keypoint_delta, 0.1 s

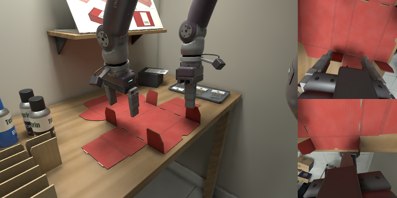R 138 261 539, 4 98 -17, 56 12 82, 0. L -79 268 531, 6 99 16, 76 6 -65, 92. Base. Camera 347, 1 41 91, 100 -2 0

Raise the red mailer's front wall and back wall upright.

R480499451510502506498502521 L480490522488499468486509466 B500500500
